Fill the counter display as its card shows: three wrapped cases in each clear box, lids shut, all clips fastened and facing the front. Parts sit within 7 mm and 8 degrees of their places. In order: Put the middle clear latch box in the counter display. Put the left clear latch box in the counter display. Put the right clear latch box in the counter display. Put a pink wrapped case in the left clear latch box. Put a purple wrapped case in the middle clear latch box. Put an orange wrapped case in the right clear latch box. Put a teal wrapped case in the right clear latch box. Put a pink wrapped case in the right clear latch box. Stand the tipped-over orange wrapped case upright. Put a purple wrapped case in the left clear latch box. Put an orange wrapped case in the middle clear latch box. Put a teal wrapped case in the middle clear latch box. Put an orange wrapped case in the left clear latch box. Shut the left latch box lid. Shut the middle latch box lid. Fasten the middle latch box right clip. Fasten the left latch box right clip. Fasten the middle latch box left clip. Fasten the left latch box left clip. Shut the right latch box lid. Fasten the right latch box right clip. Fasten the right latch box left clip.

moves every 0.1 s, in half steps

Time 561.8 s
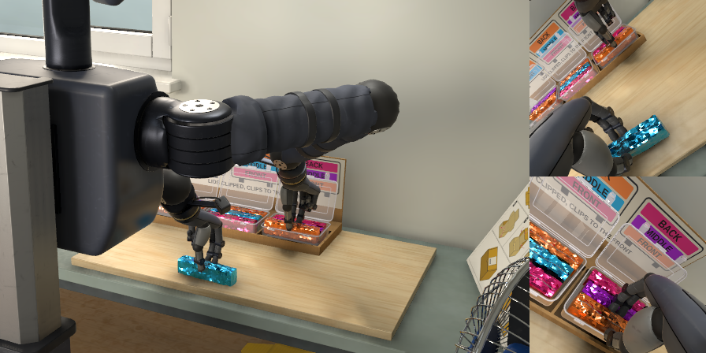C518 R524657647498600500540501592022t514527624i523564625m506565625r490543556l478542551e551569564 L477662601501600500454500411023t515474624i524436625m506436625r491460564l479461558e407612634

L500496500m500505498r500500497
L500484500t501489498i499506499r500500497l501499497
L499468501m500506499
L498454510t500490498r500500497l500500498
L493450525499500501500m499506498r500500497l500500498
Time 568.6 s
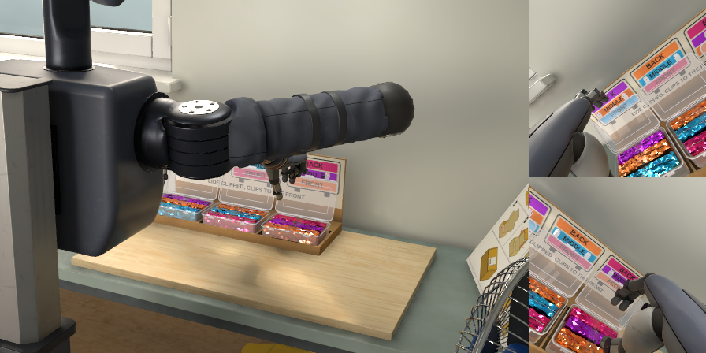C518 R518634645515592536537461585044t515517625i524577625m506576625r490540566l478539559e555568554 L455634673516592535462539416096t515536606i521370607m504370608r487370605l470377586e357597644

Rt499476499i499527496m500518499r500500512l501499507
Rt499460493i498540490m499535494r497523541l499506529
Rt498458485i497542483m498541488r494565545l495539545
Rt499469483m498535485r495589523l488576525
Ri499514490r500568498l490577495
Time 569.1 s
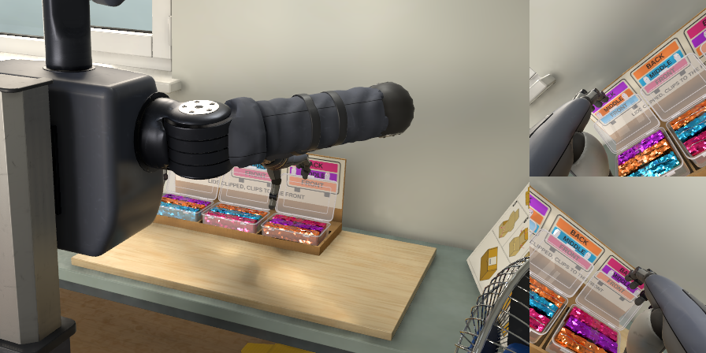C518 R518634645515592536537461585096t513468611i521627609m504624613r484612614l470594605e555568554 L455634673516592535462539416096t515536606i521370607m504370608r487370605l470376584e357597644

Rt502494494m499510493r503532489l497545483
Rt502498497i500502499r503509494l502515487
R501500501t502503503i500496504m500496504r501497503l504498503 Lt500497504i500504504m500504504r500504504l501504505
R504498510t501511509i500488510m500489510r500490509l503489510 L502498509t500489510i500512510m500512510r500512510l502511511
R506496519t500511509i500487510m500488510r500489509l501489509e495492510 L506496516m500512510r500512510l502511511
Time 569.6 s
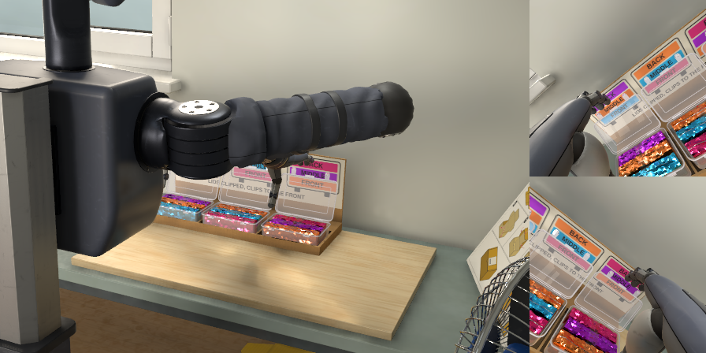C518 R518634647515592536537461585096t515470613i521622613m504623615r488623611l472614595e555568555 L455634674516592535462539416096t515530612i521377613m504377615r487377611l471383592e357597644

R510494526t500510507i500488509m500487509r500489509l500495504e494490511 L508496517t500490507i500512509m500513509r500513509l501511509
R517494533501500499500t500506504i500495504m500494504r500495504l500497502e492494515 L509496519t500493504i500508506m500506504r500506504l501504503
R519494545t500505502i500495503m500494503r500495503 L513496529i500505503m500506503r500506503l500503503
R523494552501500499500t500504502i500496502r500496502 L518494541503500500500t500496502i500504502m500504502l500501501
R522504548501500499500i500497501m500499500 L520496546t500497502m500501500
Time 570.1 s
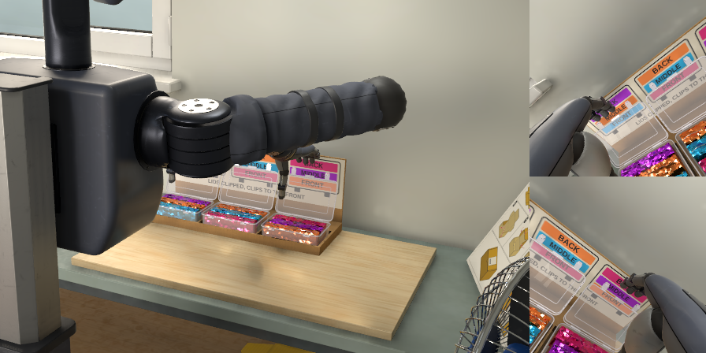C518 R523633658515592536536460584096t515481619i521612621m504612622r488613618l472609599e553567559 L459633682516592536462539416096t515520619i521388620m504388622r487388618l472390599e360596645

R518508543t500498499i500495502m500498501 L520494546t500501499i500504502m500501501
R515512535504500499500t500495498i500499501m500500501e488506522 L516502539501500499500t500505497i500501501
R511516527t499500500i500502499m500501500e491510517 L513510529503500497500t500499500i500499500m500499500
R505530514t500505502i500500499m500499500e494522514 L509512525503500497500t500493503i500501500m500500499e510500502
R501540504501500499500t500505502i500501500m500499500e495528510 L509514522504500499500t500498501i501500500m500501500e508500500
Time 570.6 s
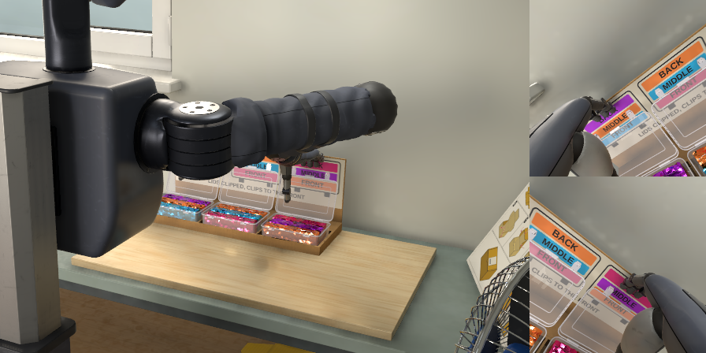C518 R526638665516591538536459584096t515482619i521610621m504611622r488612619l472609599e550570564 L463634692517591538463541417096t515517620i521390622m504388621r487388618l472391599e364596646

R501548499t500503501i500498501e497530508 L506526513t500499501i500499500
R499546496t500505502i500496502m500498501e497528508 L503544503t500501499i500501500
R492530485t500509503i500494502m500497501 L500546500t500495501i500504501m500502501
R487514471499500501500t500499500i500502500m500501500 L497546497t500499501i500500499m500500501
R481506455497500503500i500502500 L494530487i500498499
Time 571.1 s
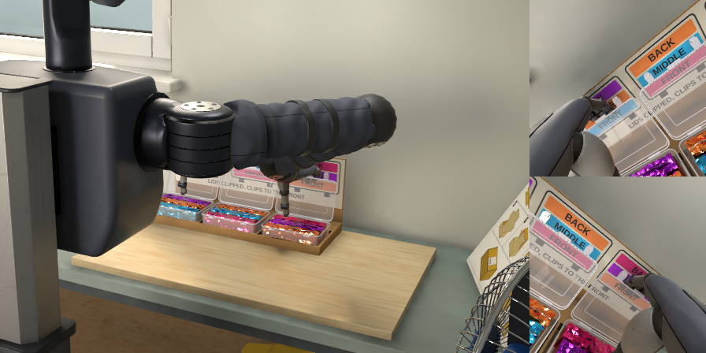C518 R525646662516591539536458583096t515487622i521615620m504610623r488612619l472609599e550576564 L463645692517591538463542417096t515516621i521390621m504389623r487388618l472391599e366601645

R477504445494500503500 L490518474t500502500m500499500
R475508439488500505500i501496502e511486479 L485508462496500501500e493508495
R476508441484500506500i500495502 L478506452491500502500i500503502e476496497
R477512445481500506500i500498500 L474506445490502504500i500505503r501502502
R478524449477500507500 L472508442487502506500i500506503
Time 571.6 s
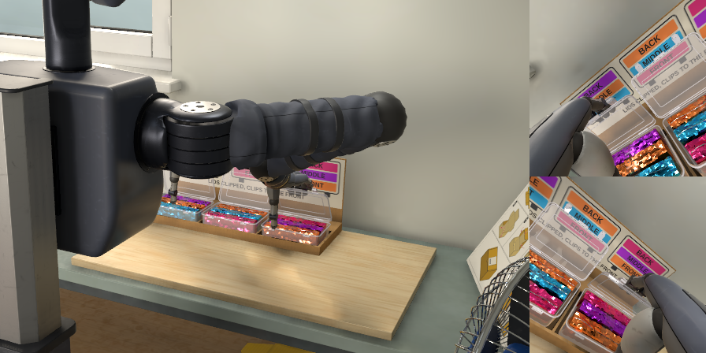C518 R518649645512596527538471588096t515483620i521610622m504611623r488612619l472609599e553573559 L458647680516593534462538416096t515517620i521389621m504389623r487388619l472391599e361603644

R482532459471500513500 L474508445483500508500i500501501
R489538470465500515500 L477518448480500510500
R497530484471500513500e492482515 L482530457474500513500i500499499r500500499e499494501
R503514497480500507500 L487538468468500515500e504492504
R525492510487500506500 L491534481470500514500e510494505
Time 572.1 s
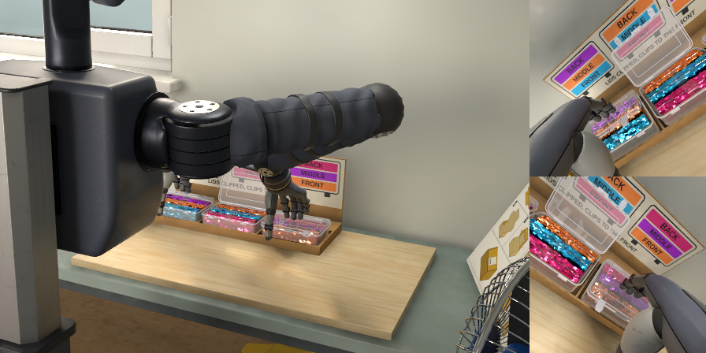C518 R516656639501600503539497592096t515483620i521610621m504611623r488612619l472609599e552570561 L452654668505599511459512410096t515517620i521390621m504389623r488388619l472391599e358602643

R549472518493500504500 L498522491477500510500
R565466527501500499500 L512498508484500506500
R571472533509500495500 L527476524
R565482533512500495500 L542466540501500499500
R552496528512500495500 L548468551509500498500
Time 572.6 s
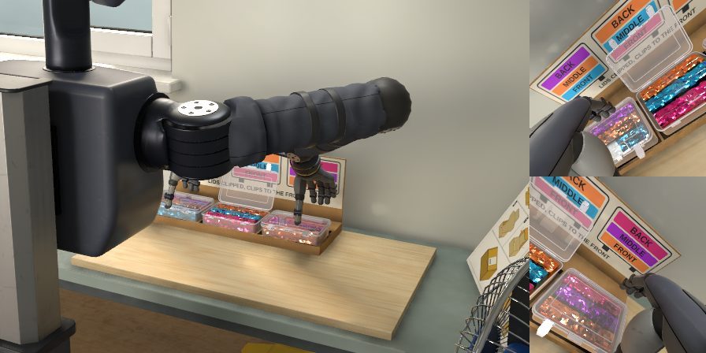C518 R534649647503600507539492592096t515483620i521611621m504611623r488612619l472609599e554567556 L459651673501600503459504409096t515517620i521389621m504389623r488388618l472391599e365600645

R530516516509500498500e500512503 L543480547512500495500
R511532506504500499500 L532494536512500495500
R500540500 L516516518507500496500
R499540499 L504534507e504512496
R499536499 L500540500501500499500e502512496
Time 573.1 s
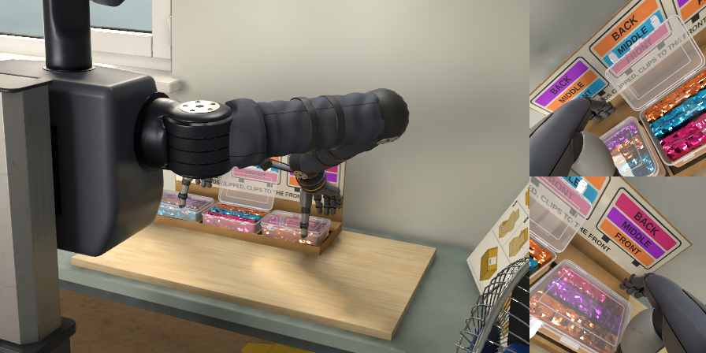C518 R536658649504599510539489591096t515483620i521611621m504611623r488612619l472609599e554572557 L465654680504599510459511409096t515517620i521389621m504389623r488388618l472391599e371601646

R499530499 L499538499
R500518500 L499536499
L499530499
L500518500
L500506500
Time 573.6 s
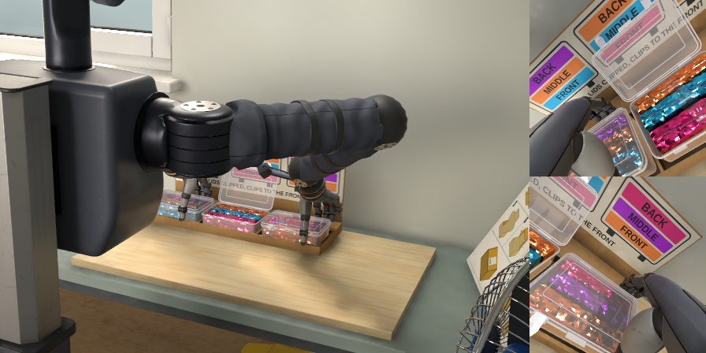C518 R536661649504599510539489591096t515483620i521611621m504611623r488612619l472609599e554574558 L465661680505599510459511410096t515517620i521389621m504389623r488388618l472391599e372604644

hold
hold
R499498499500502500500t500507504i500493504m500491503r500491503l500493505 L499498499500498500500t500492504i500507504m500509503r500507503l500507505
R497498497t500511504i500490504m500488502r500488503l500490506 L497500497t500488504i500510504m500512502r500511503l500510506
R497500497t500508503i500488503m500489502r500489502l500491506 L499500496500498500500t500492503i500512504m500512502r500510503l501510506
Ri500496501m500503499r500498500l500498501 Li500504501m500497499r500503501l500502501
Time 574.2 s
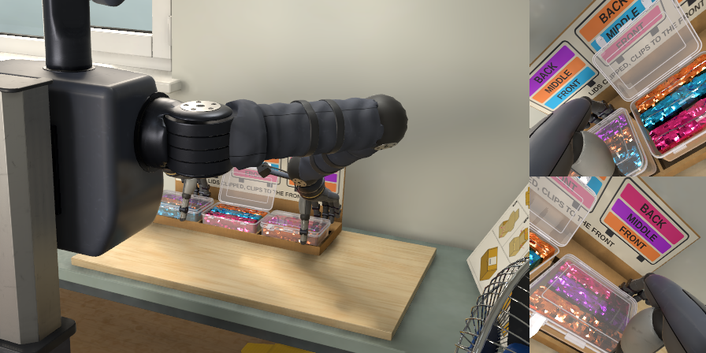C518 R536661649504599510540489591096t515486622i521606624m504601625r488602621l472600604e554574558 L465661679504599510460511409096t515513622i521395624m504398625r488396621l472400604e372605644

Rt500520504i500492502m500502500 Lt500480504i500508502m500498500r500501501l500498499
Rt500535504i500487504m500497501 Lt501465504i500514504m500502501r500502501
Rt501537503i499482504m500493501r500497501 Lt501463503i499518504m500507501r500506501
Rt501536502i499472505m500487501r500490502l500499501 Lt501465502i499526505m500514501r500507502l500499500
Rt501537503m500486501l501496502 Lt500464502i499529506r500508502l500503502
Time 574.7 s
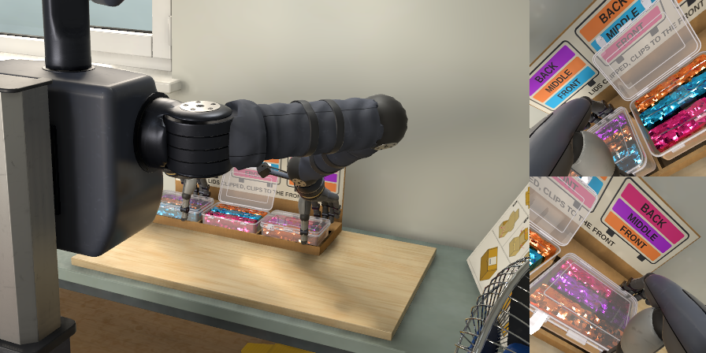C518 R535661648504599510540489591096t515493624i521607624m504604625r488605621l472601604e554574558 L465661679504599510460511409096t516507624i521392623m504396625r487394621l472399604e372605644

hold
Rt501539503m500489501 Lm500512501
hold
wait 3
Rt500520503i500487503m500495500r500496501 Lt500481503i500513503m500506500r500503501l500499500
R500502500t500499500i500499500m500500501r500500501 L500502500t500501500i500501500m500500501r500499500l500499500
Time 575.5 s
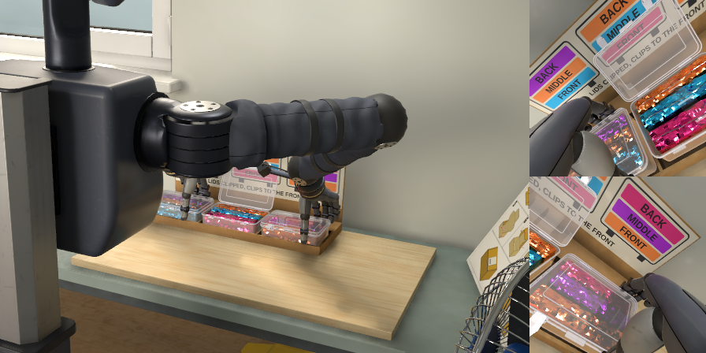C518 R536661648504599510540490591096t515491624i521606624m504602626r487604621l473597606e554574558 L465661679505599510460511409096t515509624i520393624m504397625r487396622l472404606e372605644

R500500500t500499500i500501499m500502500r500502500l500502499 L500500500t500501500i500498499m500498500r500498500
R500496500t500498499i500503498m500503500r500503500l500503498 L500496500t500502500i500497499m500497500r500497499l500498499
R500482500t500499500i500504498m500504499r500504499l500505497 L500482500t500501500i500496498m500496499r500496498l500496498
R499466501t500495497i500507496m500507497r500507497l500508495 L497466503t500505498i500494496m500493497r500493496l499491495
R483462508t500493497i500505498l500507496 L483462508t500507496i500496497r500496498l500490494
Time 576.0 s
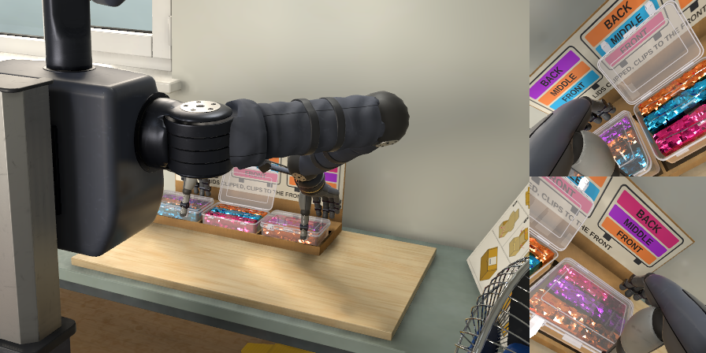C518 R536657649504599510540489591096t515485622i521611621m504608625r487609620l472603603e554572557 L464657680504599510460511409096t515513623i521388621m504392625r487390620l473401605e372603645

R462470515t500495498i500501500r500503498e489484521 L462470515t500505497i501500500m500497498
R444482524t500499499i500498501l500503499e480488537 L444482524t500502499i500503502
R433494531t500501500i500497501e472498550 L433494531i500503502l499497498e441482497
R432502532t500502500e469504552 L432502529t500499500e439482493
R441506527l499501499 L439506525
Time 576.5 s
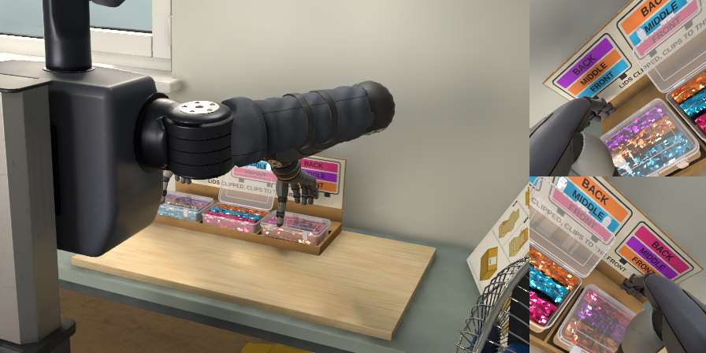C518 R521653655504599510540489591096t515482620i521610621m504611623r487612618l473607600e548570567 L450653686505599510460511409096t515518620i521389622m504389623r487388619l473397603e358598644

R464520514 L464522514
R487534504l499502499 L488532505
R500536500 L500536500
R501532499 L500532500
R500518500 L500520500
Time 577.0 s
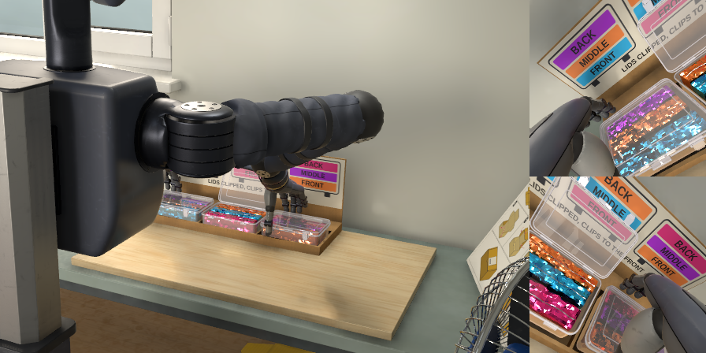C518 R516661657504599510540489591096t515483620i521610621m504612623r487612618l472609599e545576572 L445661688504599510460511409096t515517620i521389622m504389623r487388619l473397603e355601643

hold
hold
R500500500
Rt500503502i500498501m500495502r500497502l501493504 Lt500497502i500505503m500504502r500504502l499504502
Rt500511504i500491504m500487502r500489503 Lt500490505i500513504m500512503r500512503l499505503
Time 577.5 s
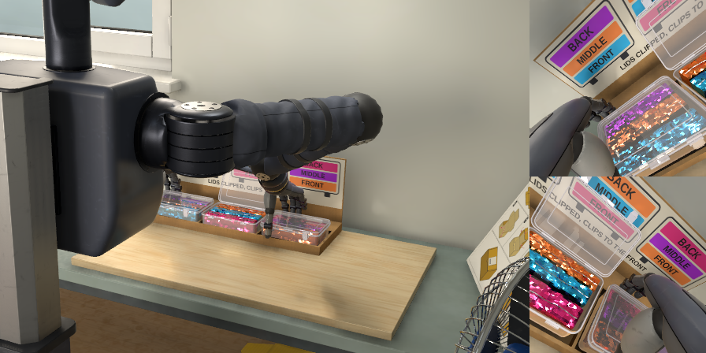C518 R516661657504599510540489591096t515483620i521610621m504611623r487612619l472607600e545577572 L445661688504599510460511409096t515517620i521390622m504389623r487389619l473398604e355602642

R499500499r500489503l500493504 Lt500489504m500512502r500512502
Rt500499499i500492503m500491501r500490501l500495503 Lt500500499i500499500m500498500r500504501l500496498
Rt500510502i500498500m500498501r500497501l500499501 Lt500487502i500503501m500497499
Rt501526504i500493501m500496501 Lt500473504i500512503m500501500
Rt501541504i500488502m500494501r500501500 Lt500464504i500520505m500508501r501505501
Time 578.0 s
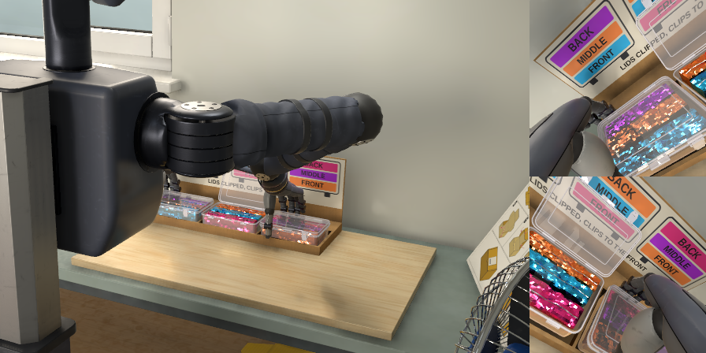C518 R516661657504599510540489591096t515490623i521604624m504601625r487603621l472601604e545577572 L445661688504599510460511409096t515509623i521394624m504396624r487396621l472398604e355602642

Rt501534502i500486503m500491501r501495501 Li499520504r501506501
Rt500532502i500484504m501489501r501493501 L500500500t501467503i499523505m500507501r500507501l500501501
Rr501492502
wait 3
L500502500
hold
hold
Rt498531501i500482503m500489500r500493501
hold
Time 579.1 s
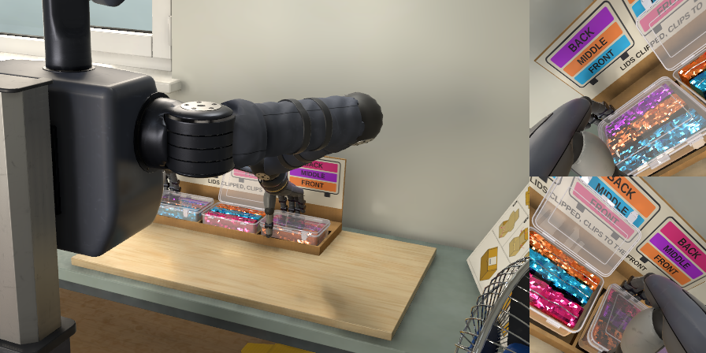C518 R516661657504599510540490591096t516493624i521606623m504602625r487604621l472601604e545576572 L445661688505599509460511409096t515509624i521394624m504398625r487397621l472399604e355602642

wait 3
R500500503
Lt501468503r501508502
hold
Rt497529501m501487500r501491502
R501502501 Lr500507501
hold
Rt497522502i500486504m500491501r501494501 Lt500476503i500518505m500505501r500505501
R500500500t499507501i500495501m500497500r500498501 L500502500t500492502i500506502m500502500r500502500
Rt500499500i500501500m500501500r500501500 L500500500t500501500i500499500m500499500r500499500l500499499
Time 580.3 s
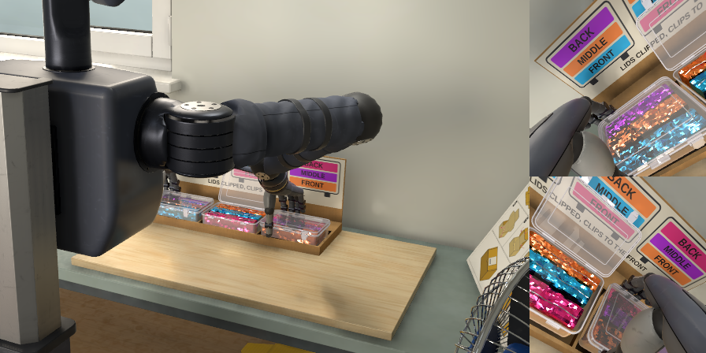C518 R516661657504599510540490591096t516493624i521607623m504603625r488605621l472601604e545576572 L445661688505599510460511409096t515510623i521393624m504398626r487396622l472399604e355602642

R501498501t500498500i500502499m500502500r500502500l500502499 Lt500502500i500499499m500498500r500498500l500498498
R501494501t500497500i500503498m500503500r500503500l500503498 L500496500t500502500i500497498m500497500r500496500l500496498
R500480500t500497499i500503497m500504499r500504499l500504498e501484501 L500482500t500502499i500496497m500496499r500496499l500495497
R494462503501500499500t500491496i500508495m500507497r500505497l500507496e500474500 L499466501t500507497i500493496m500492497r500495497l500493496e500492503
R478436512507500496500t499494497i500506498m500505498r500504498e496466504 L492454500t500505497i500497498m500494497l500496497e486474505
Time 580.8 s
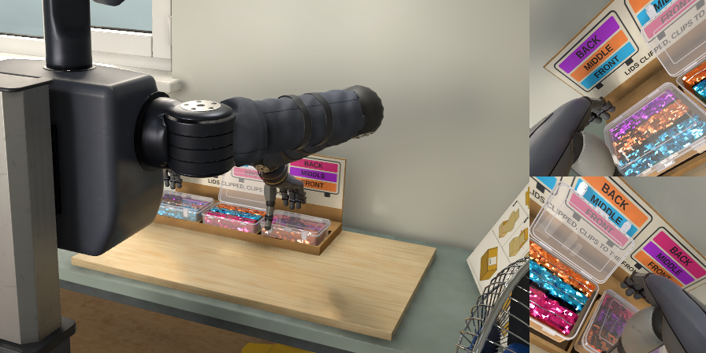C518 R515655658505599511540488591096t516484621i521614618m504610623r487611619l472606601e545573572 L445656688504599510460511409096t515517621i521386620m504390624r487390620l473393601e354600643

R457420521512500495500t499496498i500502500r500502499l500504497e487466515 L476450495t500503498i500501501r501497498l499497498
R432418535517500492500i500497503l500502499e472468531 L443458487i500503502
R413428547522500491500i500495503e455480549 L407478481t500499500
R404440552525500488500e443494559 L392488479t501500500l500499500
R411452556525500488500t500501500e438498559 L396490481t500499500
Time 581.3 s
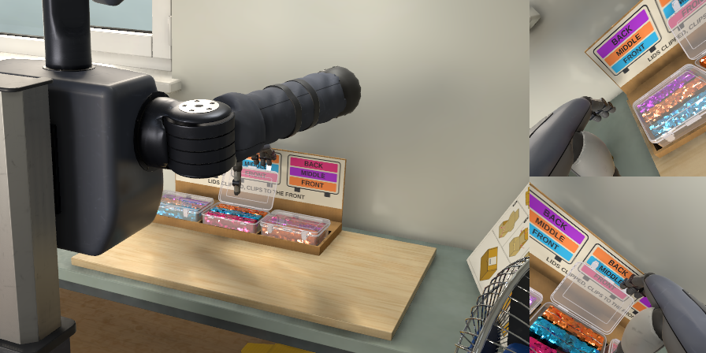C518 R495635670513595529538468587096t515482620i521611621m504612623r487612619l472609599e536567582 L424648684505599510460511409096t516517620i521389621m504388622r488388619l472391599e336592638

R444476554520500493500 L423494483t499500500
R479496551514500495500 L454496488t499500500l500499499
R502516541509500498500 L482496495
R509532527504500499500
R505542512 Ll499497498
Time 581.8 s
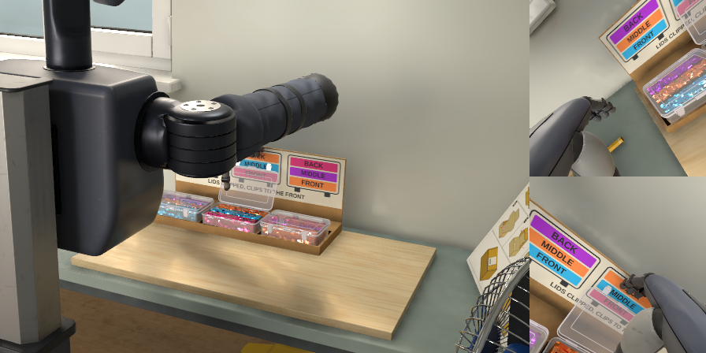C518 R491638682517591538537458583096t515483620i521611621m504612623r487612619l472609599e527572590 L415647682504599510460511409096t515517620i521389621m504388622r488388619l472393601e326589631

R501544501e493524507
R500544497e493520507
R498540491 Ll500499499
R493524480
R485506462497500500500 Ll500499499
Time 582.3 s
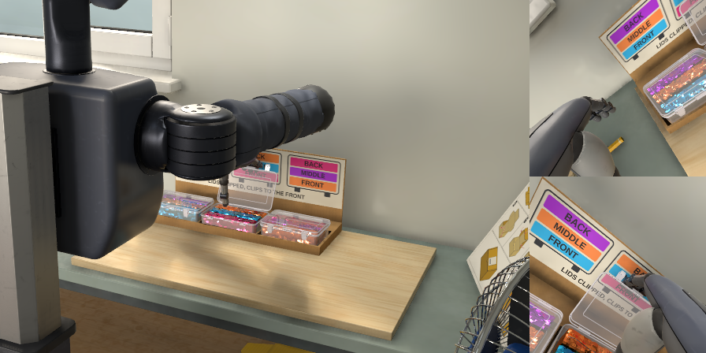C518 R490646679517591539537458583096t515483620i521614620m504612623r487614618l472609599e526577591 L415647682504599510460511409096t515517620i521389621m504388622r488388619l472393600e326590631

R478500449494500503500i500497502 Ll499497498
R475502442491500505500i500494503r500497501e513488491
R475510439486500505500e509486495
R475520439481500506500i500489504r500495502 Ll500500499
R479530447477500510500r500498501
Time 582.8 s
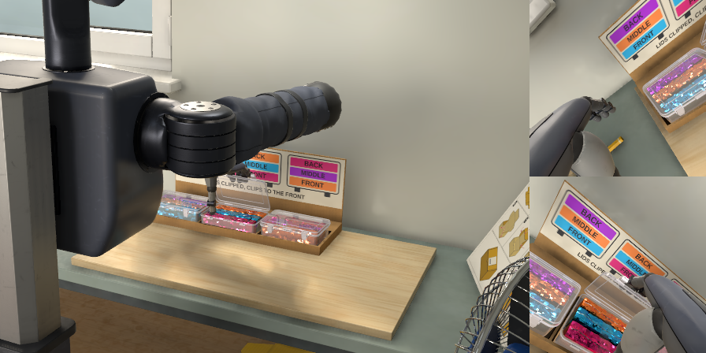C518 R483648663513595530538468587096t515483620i521608622m504612623r487611619l472609599e529575588 L415647682504599510460511409096t515517620i521389621m504388622r488388619l472391599e326590631

R481528455475500512500i500500499r500501500
R485534465468500513500i500503499 Ll500497498
R488534475467500514500e499500501
R498524489473500511500i500502500e499496501
R511508501483500508500e506490497 Ll499500500
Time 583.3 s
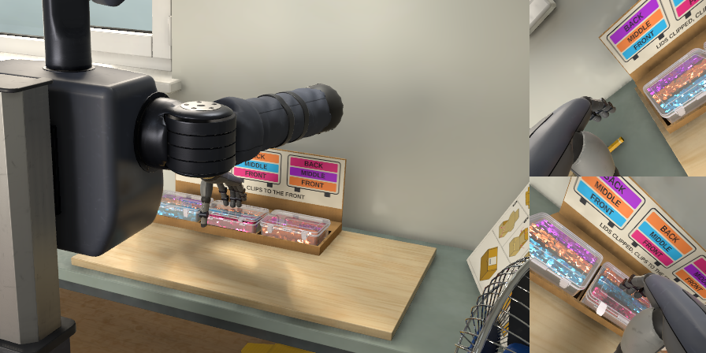C518 R480656656502600504541496591096t515483620i521611622m504612623r487612619l472609599e529576588 L415647682504599510460511409096t515517620i521389621m504388622r488388619l472390598e326589631

R533486510491500505500 Ll500501501
R554468518496500501500
R567466529503500497500
R571474533510500496500
R561488531512500495500
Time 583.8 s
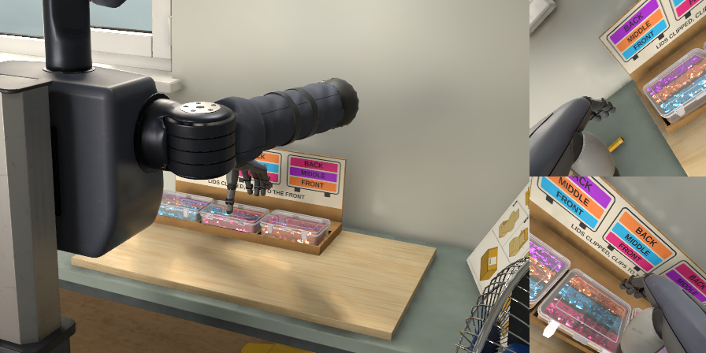C518 R495649662502600506541494591096t515483620i521611622m504612623r487612619l472609599e536572583 L415647682504599510460511409096t515517620i521389621m504388622r488388619l472391599e326590631

R547500525512500495500e510502491
R525518513507500496500
R507532505
R500540500
R500540500
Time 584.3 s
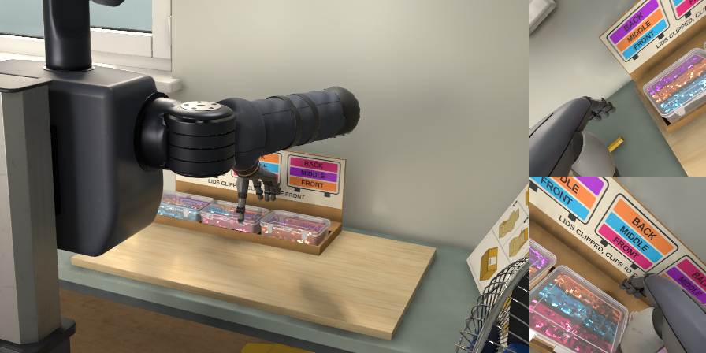C518 R500656665504599510540489591096t515483620i521611622m504612623r487612619l472609599e537576582 L415647682504599510460511409096t515517620i521389621m504388622r488388619l472391599e326590631

R499536499
R500532497
R500516500
hold
hold
R500500500
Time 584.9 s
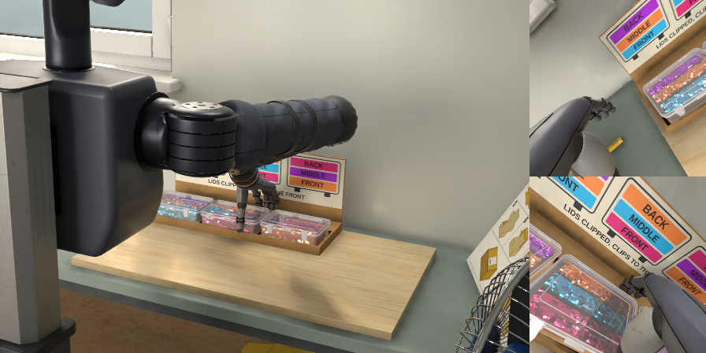C518 R500661665504599510540489591096t515483620i521611622m504612623r487612619l472609599e536580582 L415647682504599510460511409096t515517620i521389621m504388622r488388619l472391599e326590631

Ri500497501m500497501r500497501l500497502
R499500499i500488504m500489502r500489502l500490506
R499500496i500487503m500487502r500487502l500490506
Ri500491502m500489501e501496499
Rt500511503i500501500m500502500r500500501l500501500
Rt500525506i500497502m500502501l500502499
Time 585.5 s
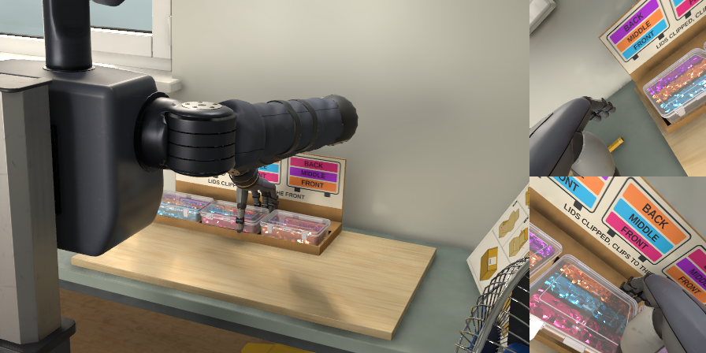C518 R500661664504599510540489591096t515484621i521601624m504599625r487601621l472600605e536580582 L415647682504599510460511409096t515517620i521389621m504388622r488388619l472391599e326589631

Rt500538505i499487503m500498501
Ri499480504m500494501r500494501
Rt501532503i499476505m500492501r500492502
hold
Rr501492501l500499500
Rr501494501
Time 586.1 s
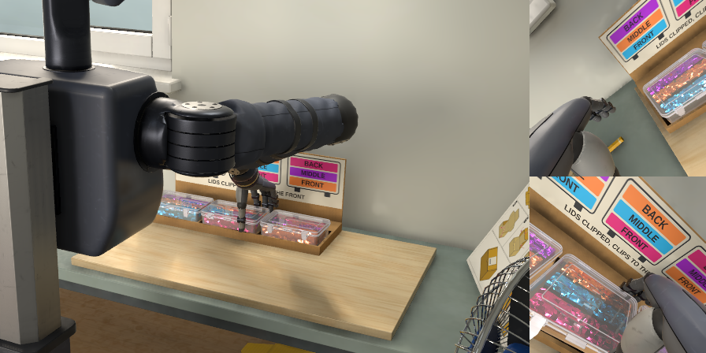C518 R500661664504599510540489591096t515490623i521605624m504601626r487603622l472601604e536580582 L415647682504599510460511409096t515517620i521389621m504388622r488388619l472391599e326589631

hold
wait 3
R500502500t500521503i499484504m500496500r500496501l500502499
Rt500505501i500496501m500499500r500499500l500501500
R500500500t500499500i500501500m500501500r500501500
R500496500t500498500i500502499m500503500r500503500l500502499
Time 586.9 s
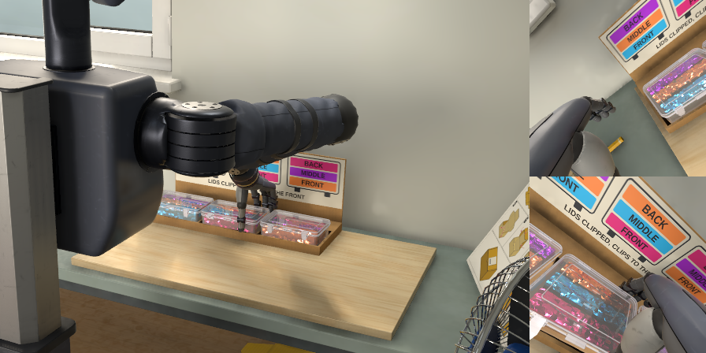C518 R500661664504599510540490591096t515488623i521606624m504602626r487604622l473597606e536580582 L415647682504599510460511409096t515517620i521389621m504388622r488388619l472391599e326590631

R500480500t500498500i500503498m500504500r500504499l500503498
R497466500t500497499i500506497m500506498r500505498l500505497
R483462508t501494496i500506496m500507496r500505497l500508495e492474510
R464470517t500495497i500502498m500505497r500504498l499509494e478478523 L500500500
R444482524t500498499i500499501l499507496e462492532
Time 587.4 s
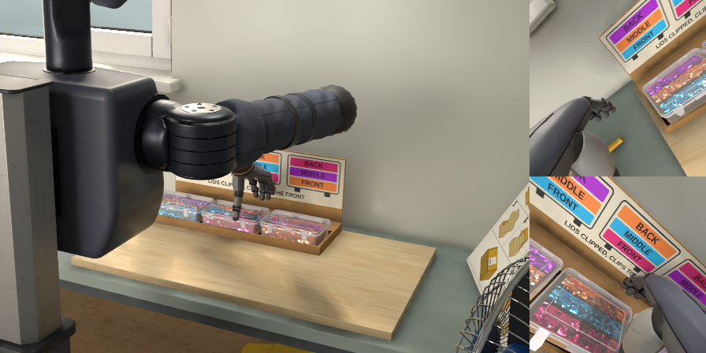C518 R496654666504599510540489591096t515482620i521612620m504610623r487611619l473606601e534575584 L415647682504599510460511409096t515517620i521389621m504388622r488388619l472391599e326590631

R433494531e451506539
R432502529t501501500i500499501e449510539
R441506527t500501500e452512533 Le501506499
R464518517e466520520
R487532504e485524508
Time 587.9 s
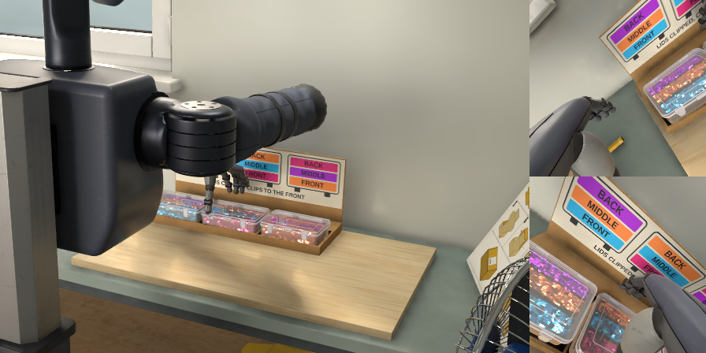C518 R480654673505599510540489591096t515483620i521611622m504611623r487612619l472610599e522578593 L415647682504599510460511409096t515517620i521389621m504388622r488388619l472391599e326590631

R499538499e494522503 Le499500501
R501534499e496520501
R501516501
hold
hold
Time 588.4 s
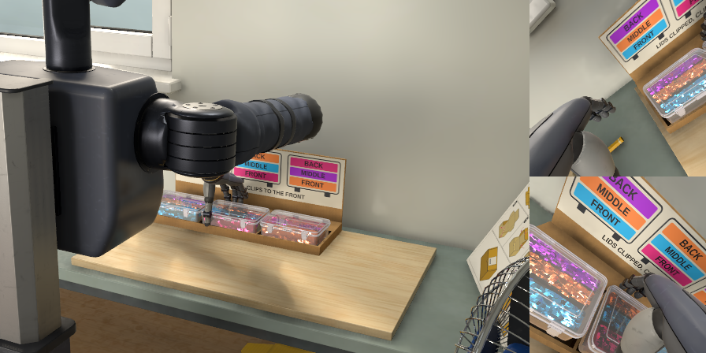C518 R480661673504599510540489591096t515483620i521611621m504611623r487612619l472610599e521582593 L415647682504599510460511409096t515517620i521389621m504388622r488388619l472391599e326590631

hold
hold
hold
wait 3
R500500497t500508504i500491504m500492503r500492503l500492505
Rt500511504i500488504m500489503r500488503
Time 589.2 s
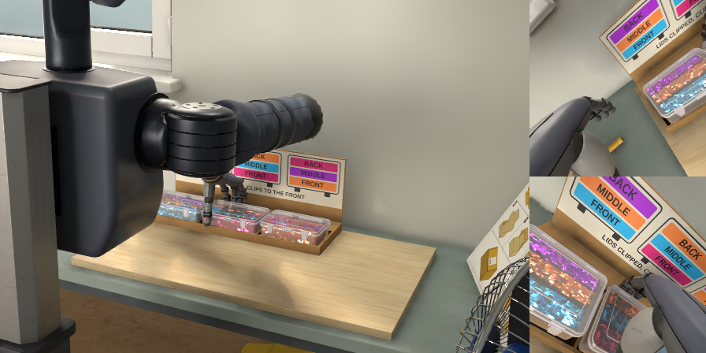C518 R480661673504599510540489591096t515485622i521607623m504607624r487608620l472605602e521582593 L415647682504599510460511409096t515517620i521389621m504388622r488388619l472391599e326590631

Rt500511503i500488503m500489502r500489502l500492505
Rt500506501i500499500m500503499r500498500l500498501
Rt500520504i500494502m500502500
Rt501533504i499487504m500497501
R500498500t501535503i499481504m500493501r500496501
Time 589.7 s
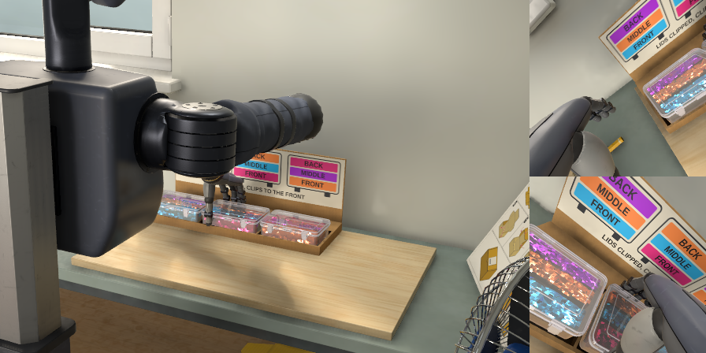C518 R480661673504599510540489591096t515492624i521608623m504604625r487605621l472599605e521582593 L415647682504599510460511409096t515517620i521389621m504388622r488388619l472391599e326590631

Rt500534503i499477505m500492501r501490502
R501500501t500537502i499471505m501487500l500499501
hold
Rt500539503m501489501
hold
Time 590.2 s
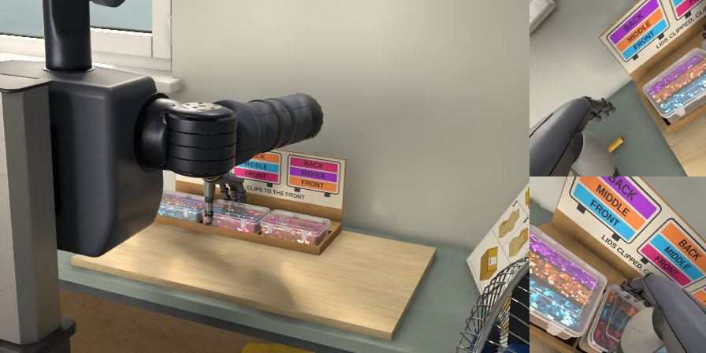C518 R480661673504599510540490591096t515491624i521606624m504602625r487604621l472597606e521582593 L415647682504599510460511409096t515517620i521389621m504388622r488388619l472391599e326590631

hold
hold
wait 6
R500502500t500520503i500487503m500495500r500496501
Rt500499500i500499500m500499500r500500501
R500500500t500499500i500501499m500502500r500502500l500501499
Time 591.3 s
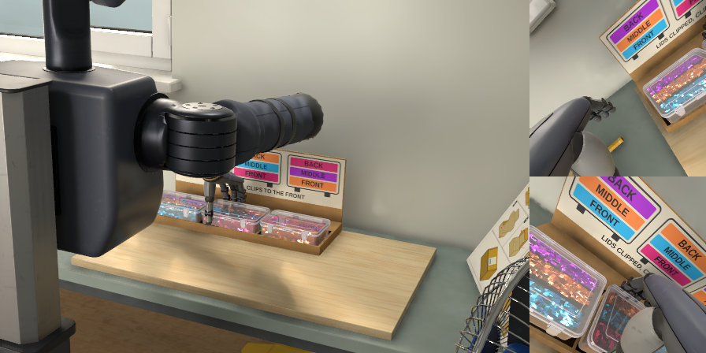C518 R480661673504599509540490591096t515488623i521606624m504602626r487604622l472597606e521582593 L415647682504599510460511409096t515517620i521389621m504388622r488388619l472391599e326590631

R500496500t500498499i500503498m500503500r500503500l500502499
R499480499t500499500i500504498m500504500r500504499l500504498
R500462497t500495497i500509495m500508496r500508496l500508495
R506446486t500489494i500509495m500511494r500509495l500512492e522464488
R514440468t500491495i500505497m500508495l500511493e536456481
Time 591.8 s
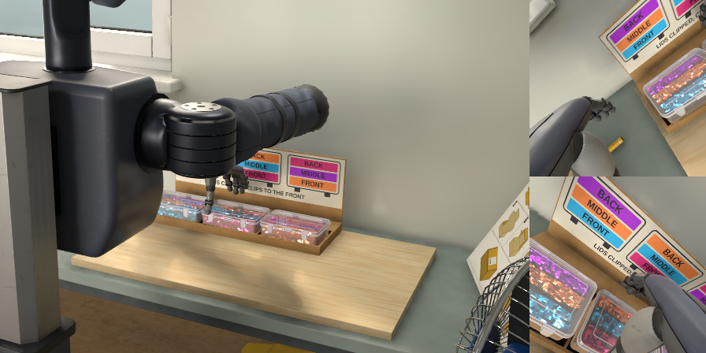C518 R481652671504599510540489591096t515479618i521616618m504613621r487614617l472608599e523577592 L415647682504599510460511409096t515517620i521389621m504388622r488388619l472391599e326590631

R530444432t500496498i500501500e556452460
R543452402i500499501e578458437
R551458384500500500500e580460425
R553458382t500501499
R548460386500500500500
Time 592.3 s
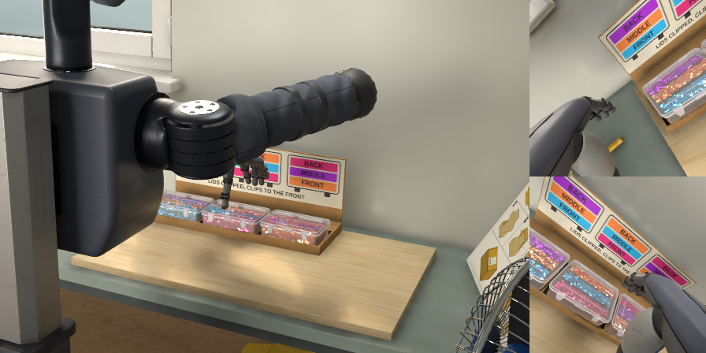C518 R493639643505599511540488591096t515478618i521615619m504615620r487616616l472612596e542566575 L415647682504599510460511409096t515517620i521389621m504388622r488388619l472391599e326590631

R543462396
R532472422e542480430
R521484451e523484454
R510494478
R503500494
